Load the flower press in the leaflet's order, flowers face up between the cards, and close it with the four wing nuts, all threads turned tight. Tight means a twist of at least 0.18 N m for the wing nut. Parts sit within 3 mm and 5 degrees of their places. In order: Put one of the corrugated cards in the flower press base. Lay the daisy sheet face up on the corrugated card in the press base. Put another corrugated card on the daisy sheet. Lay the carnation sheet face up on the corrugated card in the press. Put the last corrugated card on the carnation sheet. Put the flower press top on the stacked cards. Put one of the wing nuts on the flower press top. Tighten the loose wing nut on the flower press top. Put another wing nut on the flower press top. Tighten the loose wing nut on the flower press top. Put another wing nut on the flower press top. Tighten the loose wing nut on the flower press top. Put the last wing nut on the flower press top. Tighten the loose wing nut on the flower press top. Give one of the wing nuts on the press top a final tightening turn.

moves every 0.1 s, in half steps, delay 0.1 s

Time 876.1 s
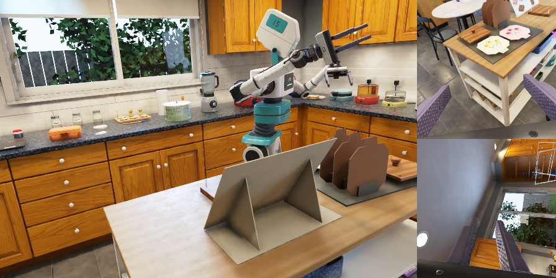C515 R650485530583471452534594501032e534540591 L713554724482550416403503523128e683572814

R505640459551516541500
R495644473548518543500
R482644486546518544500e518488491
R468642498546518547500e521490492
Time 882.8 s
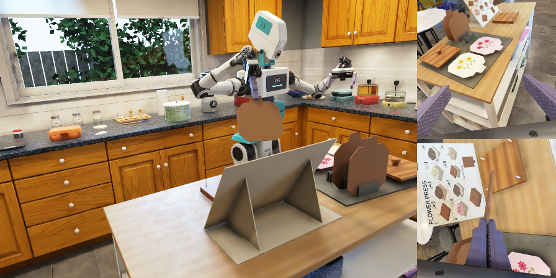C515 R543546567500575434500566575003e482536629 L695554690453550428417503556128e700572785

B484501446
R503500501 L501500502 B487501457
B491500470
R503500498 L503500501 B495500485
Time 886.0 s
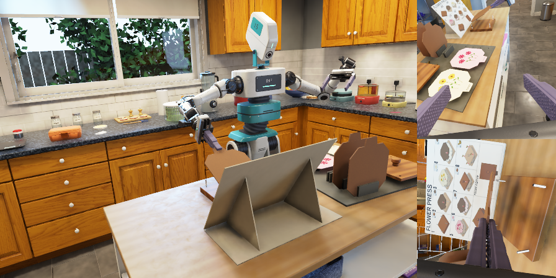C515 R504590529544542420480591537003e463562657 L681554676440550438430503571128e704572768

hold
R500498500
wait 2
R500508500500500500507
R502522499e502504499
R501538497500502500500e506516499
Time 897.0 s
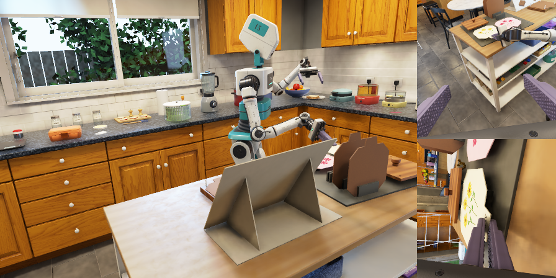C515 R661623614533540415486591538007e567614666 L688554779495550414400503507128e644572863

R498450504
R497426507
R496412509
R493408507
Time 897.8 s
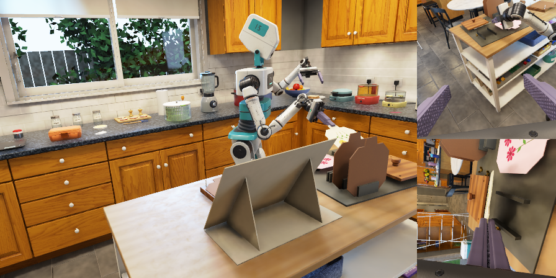C515 R656593613533543416485590540001e575610661 L688554779495550414400503507128e644572863

R416474418500498500500
R413478417500498500500
R412482418
R409486422497498499500
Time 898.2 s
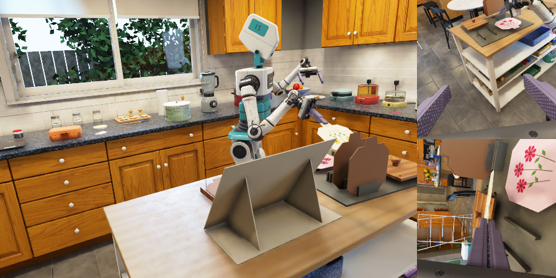C515 R639587596535543417484590540001e559608652 L688554779495550414400503507128e644572863

R406488424
R404490425500500500500
R403492426500500500500
R399492428498500501500
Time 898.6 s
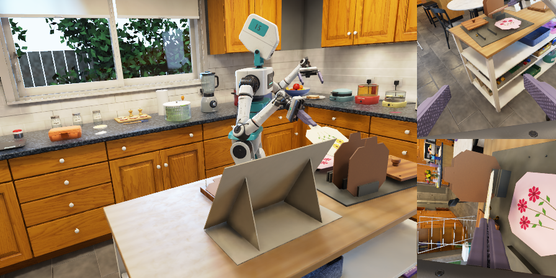C515 R618584579537543417483590539001e538604650 L688554779495550414400503507128e644572863

R397494432498500501500
R396496435500498500500
R394498436e455492526
R394498439497500499500e463492523
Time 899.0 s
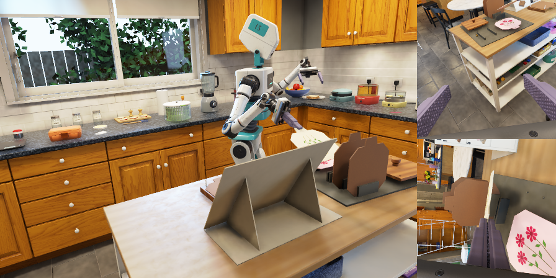C515 R593583563539543419482590539001e521600657 L688554779495550414400503507128e644572863

R391498443497500499500e463488520
R391500445498500501500e465484515
R390502448500498500500e469482510
R390504451
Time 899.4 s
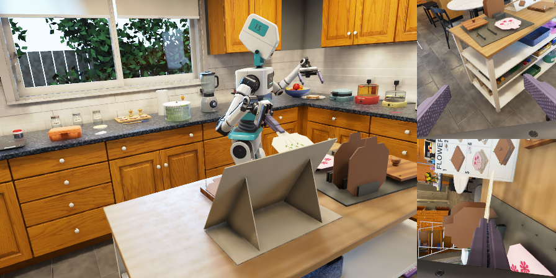C515 R569583550540543419481590538001e513597660 L688554779495550414400503507128e644572863

R387504455498500501500
R387506457498498501500
R386508460
R386510460
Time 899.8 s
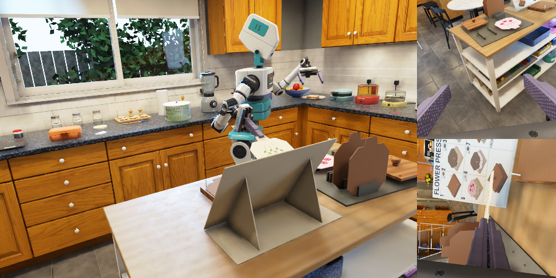C515 R547584542542543420481590538001e509593660 L688554779495550414400503507128e644572863

R386514465498500501500
R387516469498498501500
R389520472
R397520474501500502500
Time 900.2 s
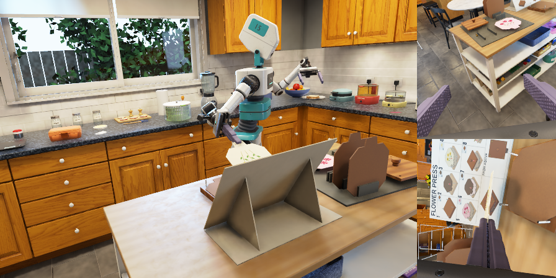C515 R522587534543542420480591537001e505587656 L688554779495550414400503507128e644572863

R423516482501500502500
R453510489
R478506495
hold
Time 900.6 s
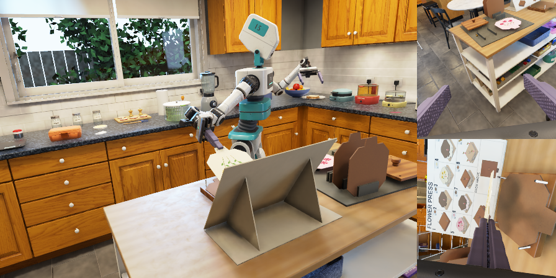C515 R504590530544542421480591537001e504579650 L688554779495550414400503507128e644572863

hold
hold
hold
hold
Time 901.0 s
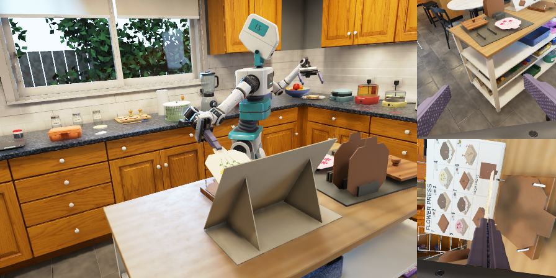C515 R504590530543543421479590537001e504579650 L688554779495550414400503507128e644572863

R498500501
R497500502
hold
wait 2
R501510497
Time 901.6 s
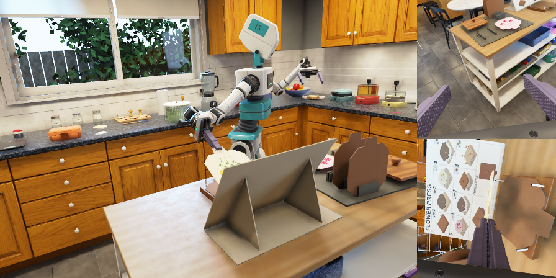C515 R504590530543543421479590537001e504579650 L688554779495550414400503507128e644572863

R501520497
R502536496499498498500
R502548496
R502548499
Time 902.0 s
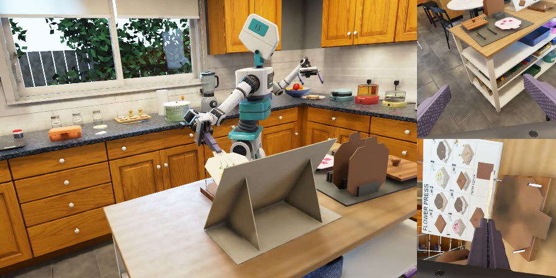C515 R504595530544542421480591537001e505580650 L688554779495550414400503507128e644572863

R499546503
R497548507
R493554511
R491560512503500501507
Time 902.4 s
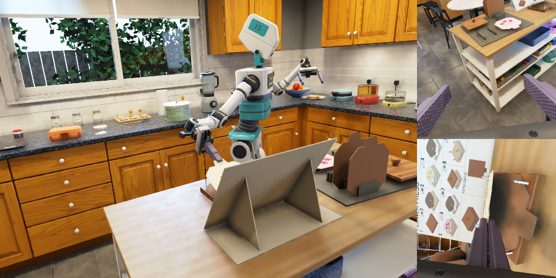C515 R504606530545541420480591535001e508585651 L688554779495550414400503507128e644572863

R494556509
R497548507507500503507
R497542507507500503500
R498532504504500502507
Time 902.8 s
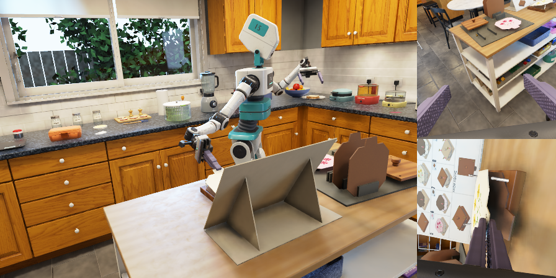C515 R503615532545540420481592535004e510587651 L688554779495550414400503507128e644572863

R498518501503500501510
hold
hold
R500500500501500502500
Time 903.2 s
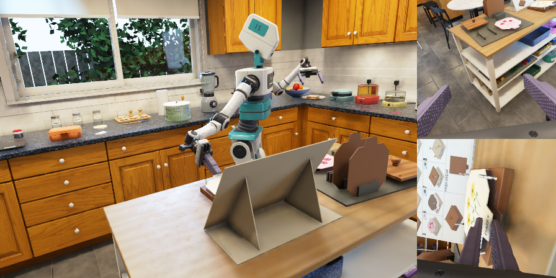C515 R502619533545542421480591537015e510587651 L688554779495550414400503507128e644572863

hold
hold
hold
R496500505
R491498512
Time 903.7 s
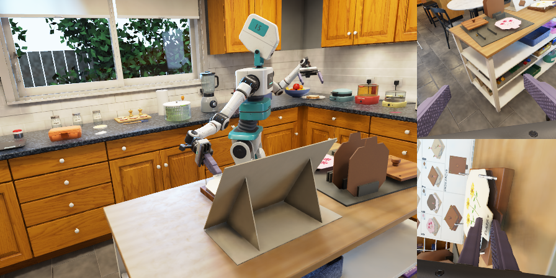C515 R502619533544542421480591537015e510587651 L688554779495550414400503507128e644572863

R485494526
R479488539
R477476550
R482462551503500501517
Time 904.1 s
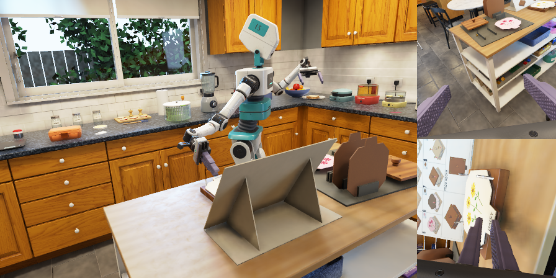C515 R498617539544542421480591537015e507590659 L688554779495550414400503507128e644572863

R512458535507500503500
R548458513509502504500
R579460491513502506500
R597460478516502507500
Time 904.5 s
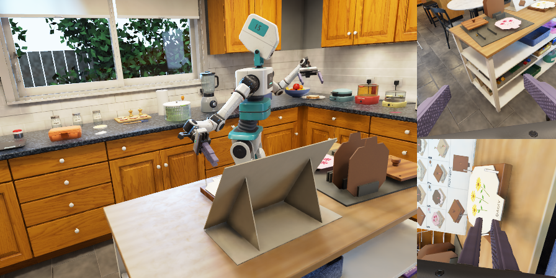C515 R504608545542548423478588543028e505591665 L688554779495550414400503507128e644572863

R604460474516504507500
R605460475516504507500
R606458477517502508500
R604456478517504508500
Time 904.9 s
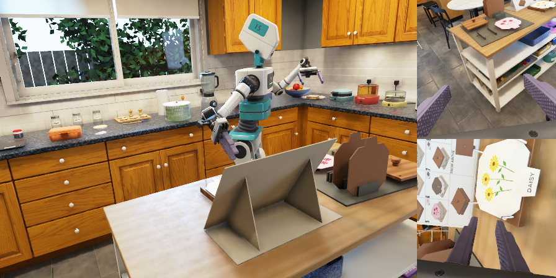C515 R524601540537558427475581552032e504588659 L688554779495550414400503507128e644572863

R603456481519504507500
R603456481518504506500
R603454481516504507500
R603452483517504508500
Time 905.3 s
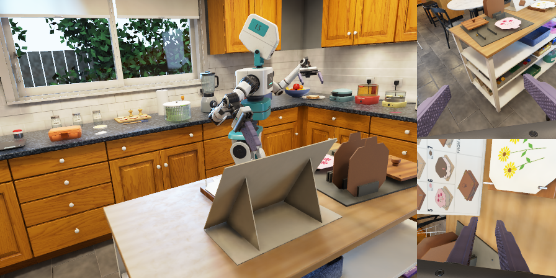C515 R550590535530571436472571565032e510573640 L688554779495550414400503507128e644572863

R603450483517502508500
R604450485517502508500
R602450486517504508500
R600448487516504507500
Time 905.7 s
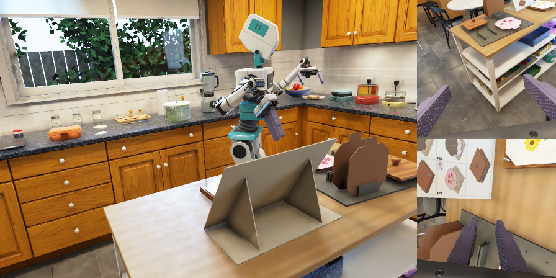C515 R570580531525579444469561573032e519559628 L688554779495550414400503507128e644572863

R595448490516504507500
R586450491513502506500
R566462492509502504500
R542478495506502501500
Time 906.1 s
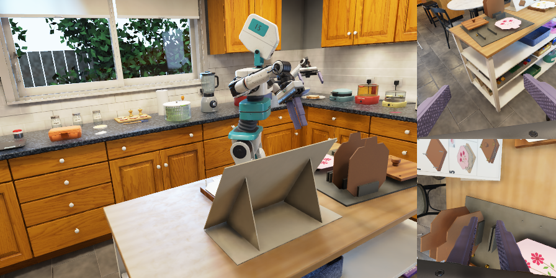C515 R590570529518587454468550581032e537535618 L688554779495550414400503507128e644572863

R520490497503500501500
hold
R500500500
hold
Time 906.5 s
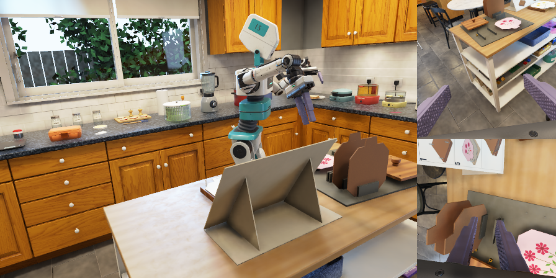C515 R596567528517588457469547583032e545528618 L688554779495550414400503507128e644572863

hold
B509500500
B523500500
B538500500
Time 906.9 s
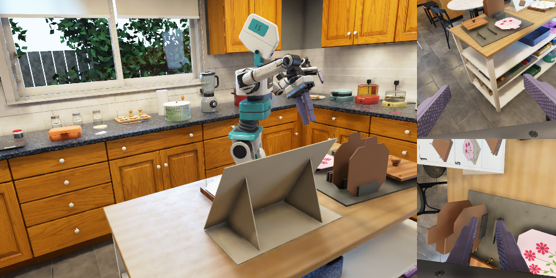C515 R597566528518588456469547582032e548528616 L689554778495550414400503507128e648572862

B549500500
B555500500
B553500500
B546500500
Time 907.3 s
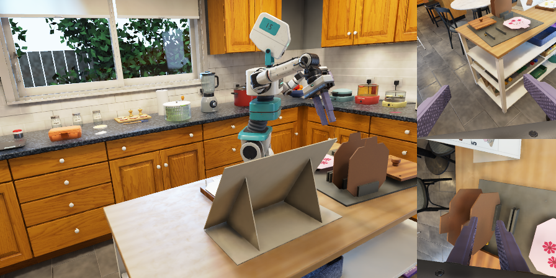C515 R619567519517588456468547582032e570528608 L710554770495550414400503507128e669572853

B535500500
B520500501
hold
hold
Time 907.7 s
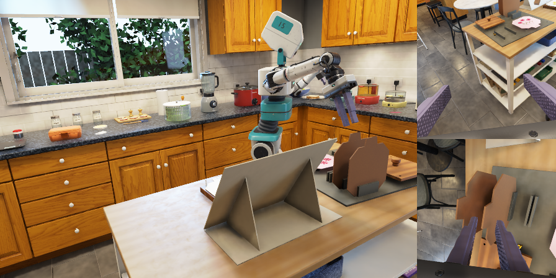C515 R632567514517588456468547583032e579528604 L723555765495550414400502507128e678572849

hold
hold
hold
hold
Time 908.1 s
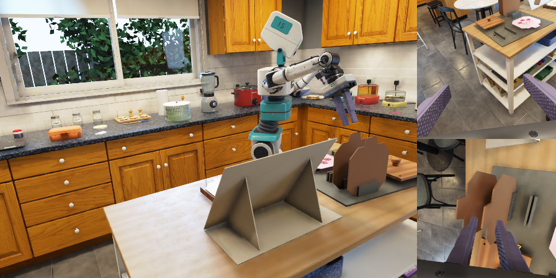C515 R631567515517588456468547582032e579528604 L722554765495550414400503507128e678572850

hold
R502508496
R504518491
R507532484
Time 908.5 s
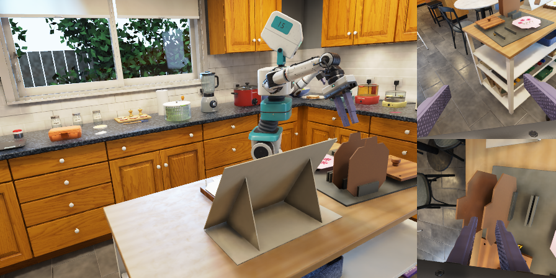C515 R631569514517588456468547582032e580528604 L722554765495550414400503507128e678572850

R510542478
R510544478
R507538481
R506524487
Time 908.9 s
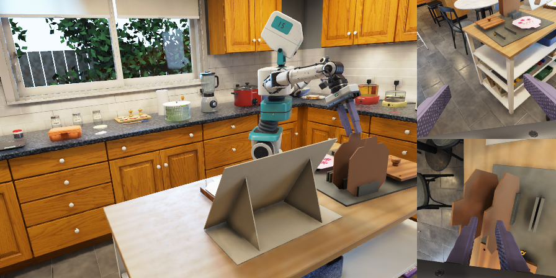C515 R633578509517588457468547583032e585529603 L722554765495550414400503507128e678572850

R502512492
hold
R500502500
R500500500500500500468
R500500500
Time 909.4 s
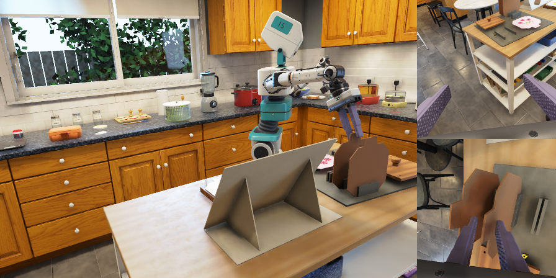C515 R633579508517588456468547582032e586529603 L722554765495550414400503507128e678572850

hold
hold
hold
hold
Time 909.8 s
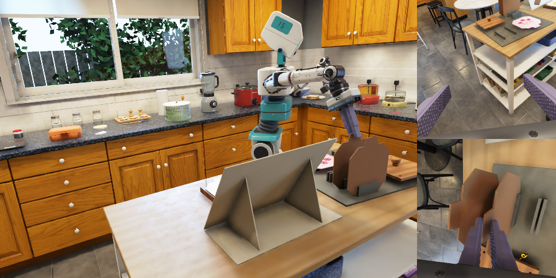C515 R633579509517589457468546583013e586529603 L722554765495550414400503507128e678572850

hold
hold
R503492493
R501482494494500499500
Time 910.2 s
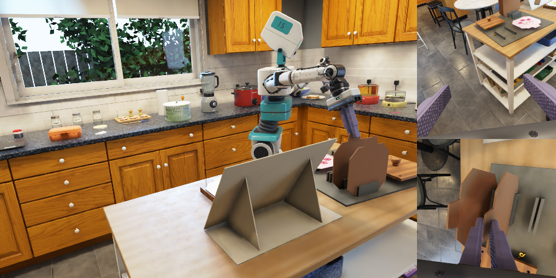C515 R633579509516590459468544584012e587528603 L722554765495550414400503507128e678572850

R501464494
R502454496
R502460496
R502472496
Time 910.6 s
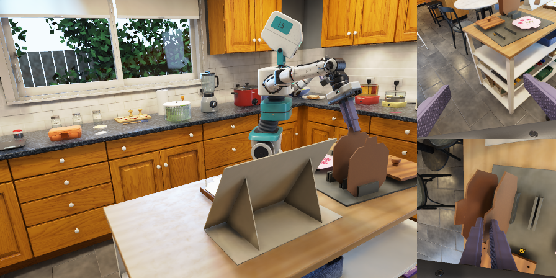C515 R633571510516590459468544584012e588526604 L722554765495550414400503507128e678572850

R498476501
R494474513
R486462534
R478450556
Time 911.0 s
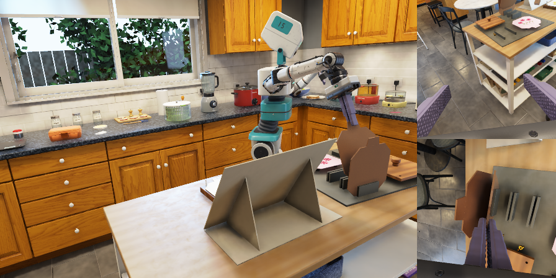C515 R631567513516589458468545583003e585525604 L722554765495550414400503507128e678572850

R471446575
R467446587
R466448589497500499500
R469452583494500499500
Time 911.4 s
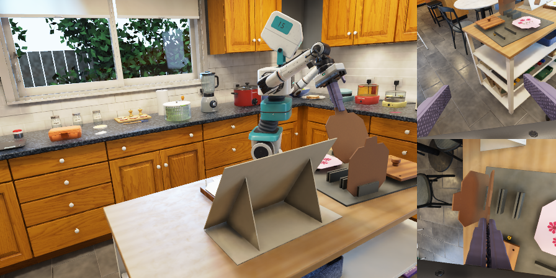C515 R624554532517587455469549582003e567537606 L722554765495550414400503507128e678572849

R479460553484500493500
R489470523475500490500
R497480502475500490500
R501488494481500493500
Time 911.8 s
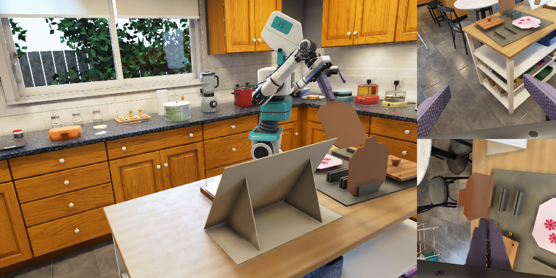C515 R621547539523578441472563572003e563549607 L722554765495550414400503507128e678572850

R502494496491500496500
R502498499496500498500
hold
hold
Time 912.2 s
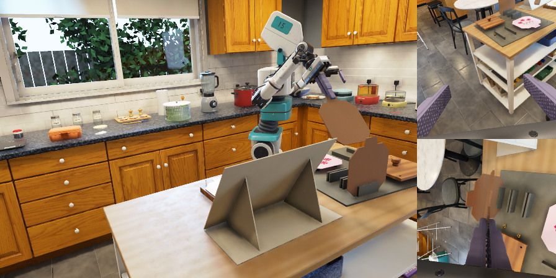C515 R622546538524574438473567569003e563551608 L722554765495550414400503507128e678572850

B498500502
B493500509
B487500519
B481499529
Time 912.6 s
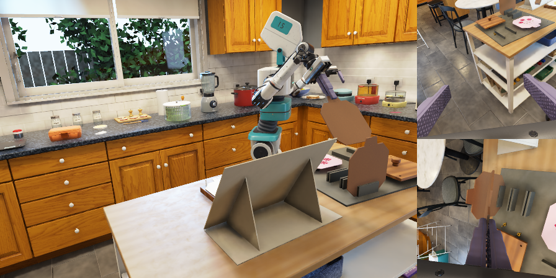C515 R625546540526574438471567569003e564551608 L719554769497550414400503504128e672572853

R501498502 B474499538
L498500501 B468499546
R499498503 L498500504 B463499554
B459498561
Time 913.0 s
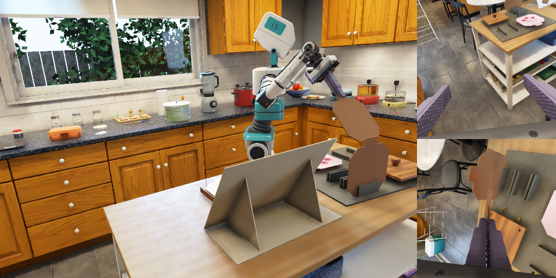C515 R640546549534574443462567564003e570551608 L701554790509550414400503491128e643572865

B455497567
R500500500 L497498499 B452496571
L497498499 B450496575
B448496578
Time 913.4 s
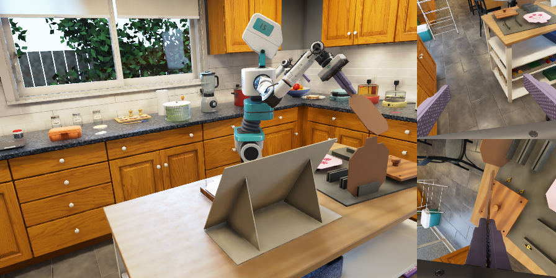C515 R660546568545574451449567555003e579551610 L667554815528550418405503469128e594572877

R502500499 L500500500 B447496579
B447496579
B448497577
B449497575
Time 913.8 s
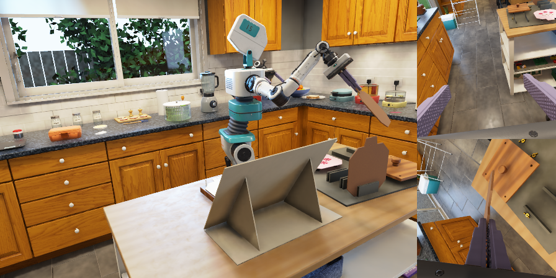C515 R676546590555574462439567542003e586550613 L630554833545550426414503450128e553572878

B452497571
B455497567
B459497561
R499502498 B464498554
